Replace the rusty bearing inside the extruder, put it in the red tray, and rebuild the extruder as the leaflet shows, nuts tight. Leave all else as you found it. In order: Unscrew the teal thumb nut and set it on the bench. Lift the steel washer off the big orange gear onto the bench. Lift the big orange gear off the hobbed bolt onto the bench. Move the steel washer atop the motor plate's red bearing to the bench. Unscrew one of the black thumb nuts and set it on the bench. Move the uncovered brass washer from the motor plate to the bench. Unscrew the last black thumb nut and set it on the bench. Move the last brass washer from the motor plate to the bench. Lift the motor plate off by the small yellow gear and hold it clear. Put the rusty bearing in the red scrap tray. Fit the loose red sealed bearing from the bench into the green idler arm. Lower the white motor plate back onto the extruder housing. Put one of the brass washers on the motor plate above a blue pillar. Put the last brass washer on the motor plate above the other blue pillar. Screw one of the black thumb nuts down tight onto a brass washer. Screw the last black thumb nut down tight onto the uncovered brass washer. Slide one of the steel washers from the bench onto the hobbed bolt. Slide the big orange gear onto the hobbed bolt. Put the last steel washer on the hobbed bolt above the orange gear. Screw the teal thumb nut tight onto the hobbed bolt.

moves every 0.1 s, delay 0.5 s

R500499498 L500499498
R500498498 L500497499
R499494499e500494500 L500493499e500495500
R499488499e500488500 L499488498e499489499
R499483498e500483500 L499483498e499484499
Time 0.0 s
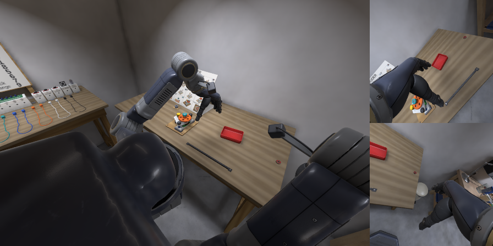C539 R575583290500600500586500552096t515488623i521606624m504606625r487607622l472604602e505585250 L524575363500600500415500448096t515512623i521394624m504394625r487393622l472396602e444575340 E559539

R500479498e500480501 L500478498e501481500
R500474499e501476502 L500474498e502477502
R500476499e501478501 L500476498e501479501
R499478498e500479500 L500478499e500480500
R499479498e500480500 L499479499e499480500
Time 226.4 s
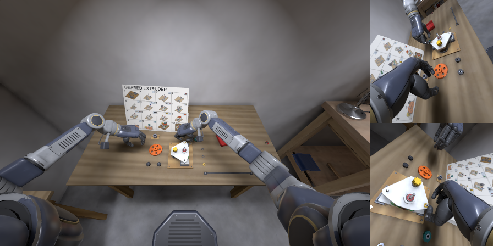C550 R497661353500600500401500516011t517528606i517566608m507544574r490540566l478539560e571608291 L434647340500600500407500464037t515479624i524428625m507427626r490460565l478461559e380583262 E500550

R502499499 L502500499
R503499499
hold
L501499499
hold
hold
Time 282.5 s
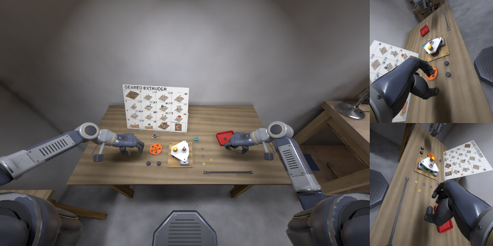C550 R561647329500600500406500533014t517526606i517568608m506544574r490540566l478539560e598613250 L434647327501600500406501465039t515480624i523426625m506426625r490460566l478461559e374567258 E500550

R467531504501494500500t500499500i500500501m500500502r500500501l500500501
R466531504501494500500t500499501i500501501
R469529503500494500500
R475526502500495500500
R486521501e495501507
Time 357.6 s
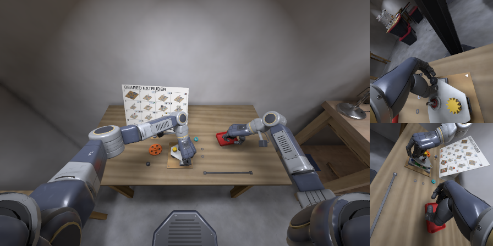C550 R561647342500600500406500533010t517529607i518565608m506543574r490540566l479539560e598609262 L498662324500600500453500588027t515475625i524433626m506433626r490457556l478459551e430590305 E500550

L501499500500456499500r500501503
L500499500500456500500l500500501
L499499501500456500500r500499501
L499501501500455500500r500499501
L498504499500452501500r500499501
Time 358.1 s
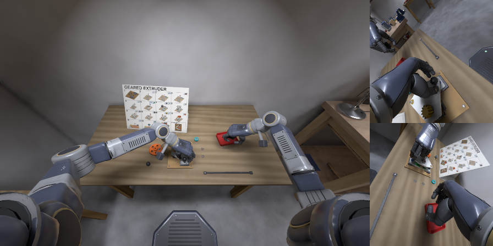C550 R561647342500600500406500533010t517529607i518565608m506543574r490540566l479539560e599609262 L498661324499600500400499509032t515477624i524430626m506430626r490460562l479461558e408598289 E500550

L497505498500455501500
L497503498501473501500
hold
hold
L498502499499500501500
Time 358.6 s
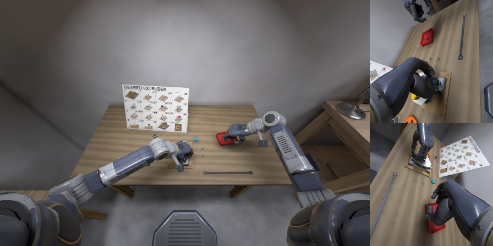C550 R561647342500600500406500533010t517529607i518565608m506543574r490540566l479539560e599609262 L498661325501600499427500431032t515477625i524430626m506430626r490460565l478461560e410614270 E500550

hold
hold
Lt500494500i500506500m500506500
L499500498500501500500
Lt500495500i500506500m500506500
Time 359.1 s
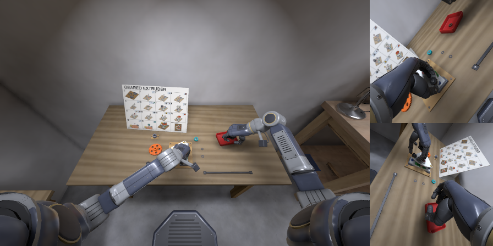C550 R561647342500600500406500533010t517529607i518565608m506543574r490540566l479539560e599609262 L498662325501600500462501407032t515477625i524430626m506430626r490460566l478461560e421624259 E500550

L499499499500501500500t500495500i500506500m500506500
L499499499500502500500t500501500i500506500m500506500
L500500499500503500500t500499499i500502499m500502499
L500499499500504500500t501491498i499504499m500503498l501500499
L500499499500509500500t501484496i499506498m500505497r500500497l501500497
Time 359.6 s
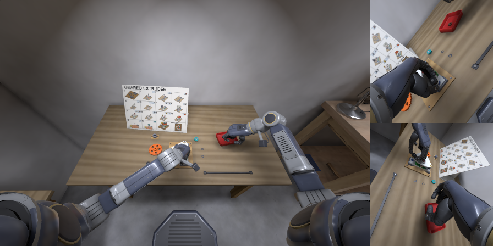C550 R561647342500600500406500533010t517529607i518565608m506543574r490540566l479539560e599609262 L497662325500600500462500408023t515472625i524434626m506434626r490460566l478461560e421624259 E500550

L500498499501524500500t501480494i499509497m500508496
L500498499500539500500t501482494r500500497l501500497
L500499499500544500500i498510497m500509497r500500497l501500498
L500499498500544499500l501500498
L500498498499543499500t500483495r500500497l500500498
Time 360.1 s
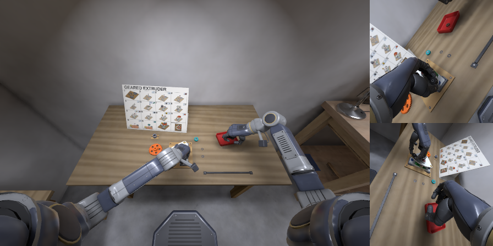C550 R561647342500600500406500533010t517529607i518565608m506543574r490540566l479539560e599609262 L498662325500600499458499409018t515472624i524438626m506439626r490460566l478461560e420623260 E500550

L500498498499543499500
L501498498500544499500m500509496r500499497l500500498
L501498498500547499500
L500498497500550499500
L499499498500552499500t498482494m500508496r499499498l500499499
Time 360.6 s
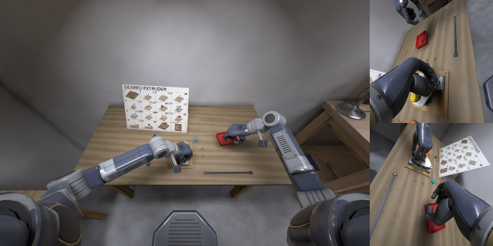C550 R561647342500600500406500533010t517529607i518565608m506543574r490540566l479539560e599609262 L498662324499600500411499455016t516469624i524438626m506439626r490460561l479461555e406607277 E500550

L499500498500549499500e541486529
L499500498500530500500
L499499498500510500500t496482494m500506497r500498499l500499499
L498499498500502500500
hold
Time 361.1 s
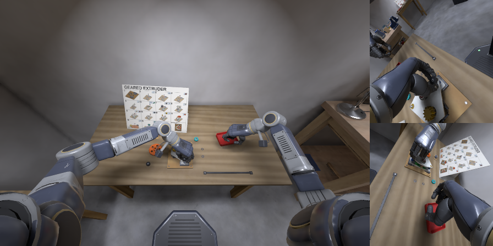C550 R561647342500600500406500533010t517529607i518565608m506543574r490540566l479539560e599609262 L498662324499600500408499539016t517470624i524438626m506440626r490459558l479461553e413596295 E500550

L499499498500504500500
L498500498500523500500
L498500498500540500500t494482494l500499500
L499499499500531500500
hold
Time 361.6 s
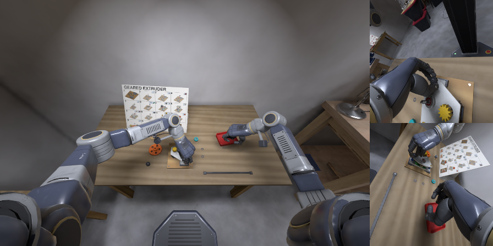C550 R561647342500600500406500533010t517529607i518565608m506543574r490540566l479539560e599609262 L498662324500600500435500576016t518470625i524438626m506440625r490457556l478459551e424592303 E500550

hold
hold
hold
Lt495487496i499508497m500505498
L498500498500499501500t498495499i500503499m500502499
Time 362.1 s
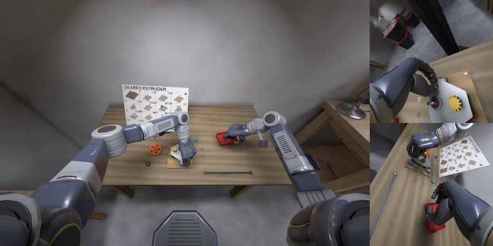C550 R561647342500600500406500533010t517529607i518565608m506543574r490540566l479539560e598609262 L497662324500600499471501596016t518470624i524438626m506440625r490457556l478458551e435589307 E500550

L498500498500496500500t500501500i500499500m500499500e497498501
L498499498500492500500t500502500i500498500m500498500
L498497498501480500500t499503500i500496500m500496500
L499496499501467500500t500504500i500496500m500496500
L499497499500461500500t499505500i500494500m500492500r500502504l501502503e463511482
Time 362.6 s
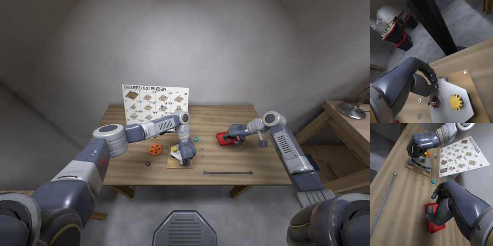C550 R561647342500600500406500533010t517529607i518565608m506543574r490540566l479539560e599609262 L498662324500600500472501596016t518470624i524437626m506440625r490457556l478458551e436589307 E500550

L499499499500460500500t498502500m500494500r500501504l500501503
L499501499500460499500i500498500r500502507l500501504e467511477
L500502499500463499500t498500500r500501504
L500501499500477499500r500500503l501502504
L500500499500492500500r500500502
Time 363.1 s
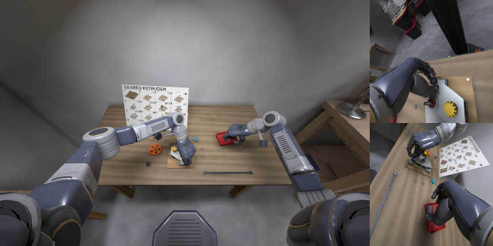C550 R561647342500600500406500533010t517529607i518565608m506543574r490540566l479539560e599609262 L497661324499600500444499583025t518474625i524433626m506436625r490457556l478458551e427591304 E500550

Lr500500502l501501503
Lr500500502
L499500499t500494500i500506500m501504500r500500502
Li500507500m501505500
Lt500494500i500507500m500505500
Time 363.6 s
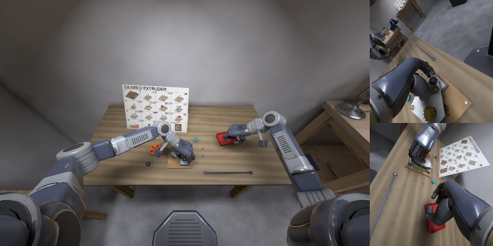C550 R561647342500600500406500533010t517529607i518565608m506543574r490540566l479539560e599609262 L498662324500600500405500531032t515477625i524430626m506430625r490459563l478460556e411597293 E500550

L499500499500501500500t500495500i500507500m500505500
L499500499500502500500t500500499i500507499m500505500
L499499499500502500500i499502499m500505500
L499499499500503500500t500493498i499505498m500501499
L499499499500504500500t501485497i498507498m500503498r500500498l500499498
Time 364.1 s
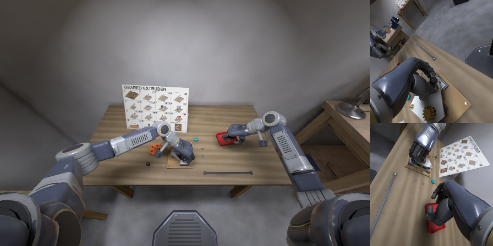C550 R561647342500600500406500533010t517529607i518565608m506543574r490540566l479539560e599609262 L498662324500600500405500530024t515473625i524434626m507433625r490459566l479461559e411597293 E500550

L499499499500508500500t502481495i498510497m499505497r500500497l501500497
L499499499500520500500t501486497i499509498r500500497l501500497
L500500499500530500500i499510497r500500497l501500498e524490520
L500499499500522500500t499486496i498511497m500506498r500500497l500500498
Lt497484495i498512496r500500497l500500498
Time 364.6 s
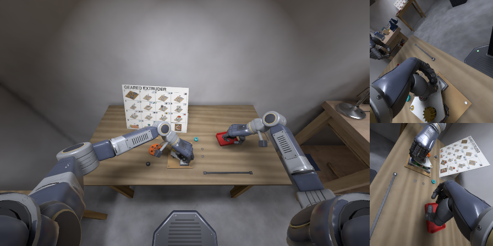C550 R561647342500600500406500533010t517529607i518565608m506543574r490540566l479539560e599609262 L497662324500600500406500533019t515472624i524438626m506438626r490459566l479461559e412597293 E500550

Lt495482494i498513496m501505498r500500497l500500498
Ll500499498
Lt494482494r500499497l500499498
Ll500499498
L499500498500513500500
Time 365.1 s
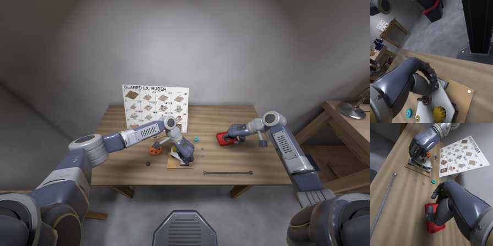C550 R561647342500600500406500533010t517529607i518565608m506543574r490540566l479539560e599609262 L497662324500600500422500563016t519470625i524438626m505439625r490459562l479461555e419593300 E500550

L499500498500535500500t493482494r499499499l500499499
L500499499500538499500e538487519
L501499500500520499500i497509497m500507497r500499499
hold
Lt491483494r500499499
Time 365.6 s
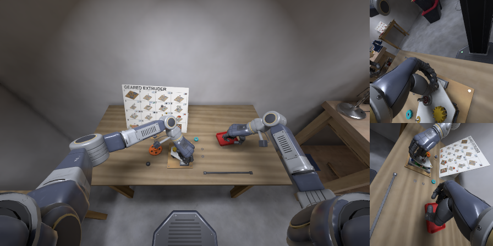C550 R561647342500600500406500533010t517529607i518565608m506543574r490540566l479539560e599609262 L498662324500600500422500563016t519469625i525438626m506439625r490459558l479460552e420593300 E500550

hold
L500500499500509500500
L500500499500524500500t490483494
L501499499501526500500
L500499499500514500500
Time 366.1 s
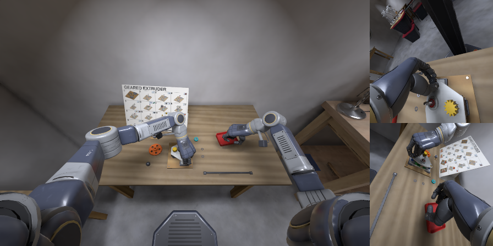C550 R561647342500600500406500533010t517529607i518565608m506543574r490540566l479539560e599609262 L497662324500600499455501589015t519469624i524440626m506438625r490458556l478459551e431590306 E500550

L499499498500504500500i498513496
hold
hold
Lt496491497i499506498m500503499
Lt501500500i500499500m500501500
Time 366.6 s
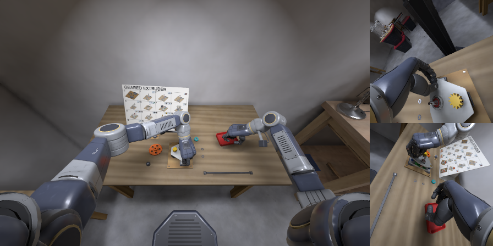C550 R561647342500600500406500533010t517529607i518565608m506543574r490540566l479539560e599609262 L497662324500600500478500598016t517469625i524438627m506439625r490457556l478459551e438588308 E500550

Lt500501500i500498500m500498500
Lt499502500i500497500m500497500
Lt498503500i499496500m500495500
Lt498507499i499491499m500491500r500501502l500501501
Lt498508499i500491499m501491500r500503503l501503503
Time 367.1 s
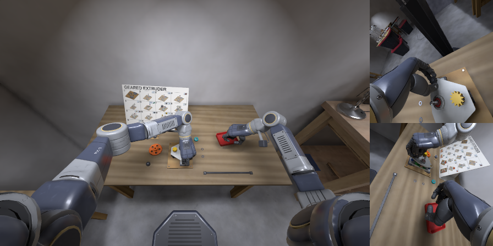C550 R561647342500600500406500533010t517529607i518565608m506543574r490540566l479539560e599609262 L498662324500600500481500598016t517469625i524438627m506439625r490457556l478459551e439588308 E500550

Lt498505499i500495499m501495500r500502506l501502505
Lt499502500r500501504
Ll500500502
Lt499499500i500501500r500500502l500500502
Lt499499500r500500502
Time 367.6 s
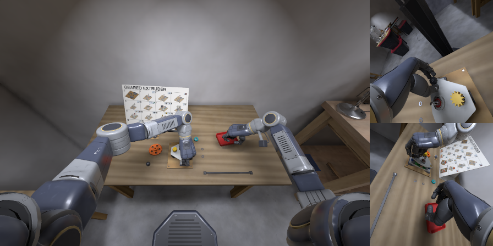C550 R561647342500600500406500533010t517529607i518565608m506543574r490540566l479539560e599609262 L498662324500600500482500598027t517474625i523432626m505433625r490457556l478459551e439588308 E500550

L499499499m500499500r500500502
Lr500500502l501500502
L499495499r500500502
L499489499r500500502
L498480499l500500501e494490504
L498470499500499500500e491485506
L493471498500492500500
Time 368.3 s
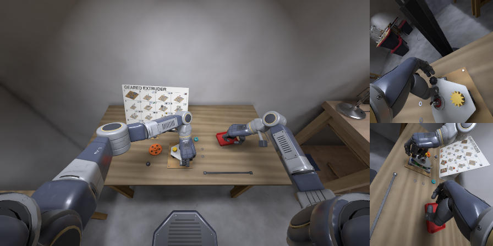C550 R561647342500600500406500533010t517529607i518565608m506543574r490540566l479539560e599609262 L498662324500600500482500598036t515479624i523428625m506428625r490460564l478461557e439588308 E500550

L484481498500481500500
L476491499500472500500
L470498499500466500500e449509477
L469501498500463500500e448510470
L469502498500463500500e452512464
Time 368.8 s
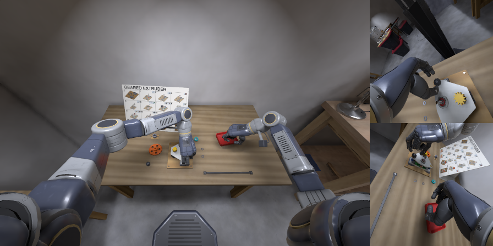C550 R561647342500600500406500533010t517529607i518565608m506543574r490540566l479539560e599609262 L497653324500600500481500598036t515479624i523428625m506427625r490460566l479461560e436584310 E500550

L470504498500463499500e457512460
L470506498500463500500e462512456
L469509498500463500500e467512454
L469512499500463500500e473512452
L469514499500463500500e479512451
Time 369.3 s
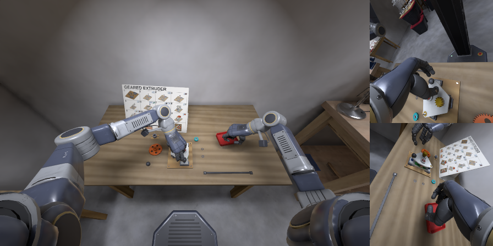C550 R561647342500600500406500533010t517529607i518565608m506543574r490540566l479539560e599609262 L485649324500600500433499574036t515479624i523428625m506427625r490460566l479461560e411587299 E500550

L470515498500463500500e484511451
L470515498500463500500e489510452
L470515498500463500500e495509454
L471515498500465500500
L474513499500468500500
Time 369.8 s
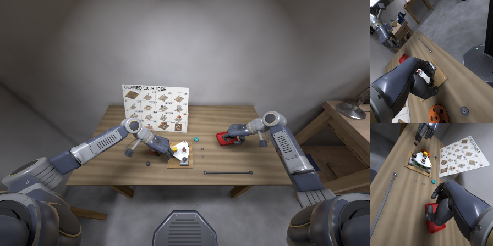C550 R561647342500600500406500533010t517529607i518565608m506543574r490540566l479539560e599609262 L468653324500600500401500512036t515479624i523428625m506427625r490460566l479461560e391593274 E500550

L480511499500475500500
L488510499500485500500
L494507499500493501500
L498503499
L500500499500499500500
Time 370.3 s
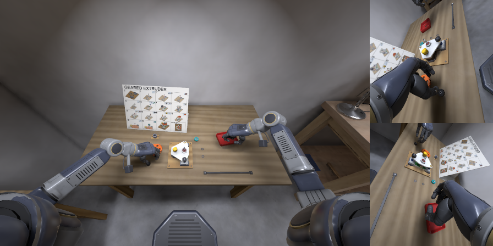C550 R561647342500600500406500533010t517529607i518565608m506543574r490540566l479539560e599609262 L452662324500600500416500445036t515479624i523428625m506427625r490460566l479461560e386599248 E500550

hold
hold
L500506499500502500500
L500513499500503500500
L500516499
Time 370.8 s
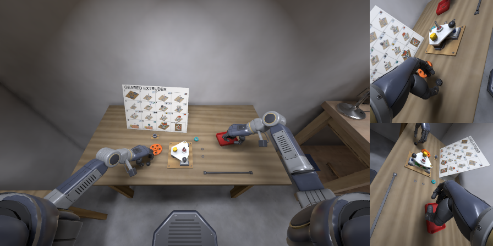C550 R561647342500600500406500533010t517529607i518565608m506543574r490540566l479539560e599609262 L445666324500600500434500425036t515479624i523428625m506427625r490460566l479461560e389603238 E500550

L500516499
L500513499
L500508499
L500503499
hold
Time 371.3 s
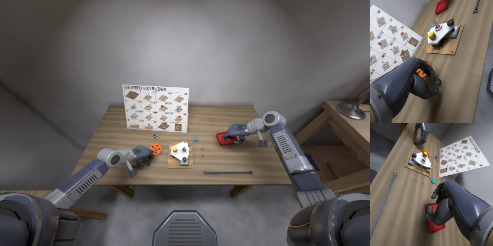C550 R561647342500600500406500533010t517529607i518565608m506543574r490540566l479539560e599609262 L446669324500600500433500426036t515479624i523428625m506427625r490460566l479461560e389604239 E500550

L500500499
hold
Lt500497500i500504500m500504500
Lt500496500i500505500
Lt500496500i500505500m500504500
